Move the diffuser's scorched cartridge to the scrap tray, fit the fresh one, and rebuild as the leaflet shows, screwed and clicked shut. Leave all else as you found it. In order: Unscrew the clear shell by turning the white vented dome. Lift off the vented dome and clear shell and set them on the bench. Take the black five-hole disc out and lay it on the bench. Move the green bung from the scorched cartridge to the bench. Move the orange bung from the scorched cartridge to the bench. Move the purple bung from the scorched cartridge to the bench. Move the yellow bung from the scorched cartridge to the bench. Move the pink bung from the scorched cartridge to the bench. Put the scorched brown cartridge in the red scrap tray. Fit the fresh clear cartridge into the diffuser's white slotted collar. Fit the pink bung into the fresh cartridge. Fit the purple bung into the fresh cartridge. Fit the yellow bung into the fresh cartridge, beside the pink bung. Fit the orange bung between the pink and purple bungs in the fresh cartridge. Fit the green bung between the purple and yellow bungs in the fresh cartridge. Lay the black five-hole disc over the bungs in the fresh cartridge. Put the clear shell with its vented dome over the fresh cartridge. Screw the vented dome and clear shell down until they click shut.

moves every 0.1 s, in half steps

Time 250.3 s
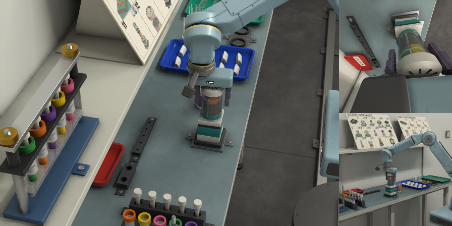C539 R518718531500600500597500476063e591639551

R514504519500584500500
R509512511500550500500
R502516504500516500485
R500512500
hold
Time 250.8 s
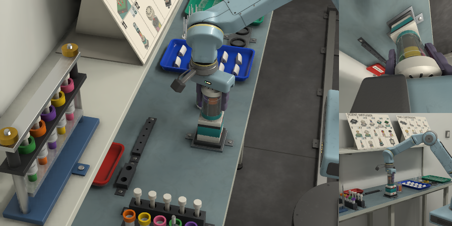C539 R520719533500600500585500447056e593638550

R500510500
hold
hold
R500510498500496500500
R498510496500486500500
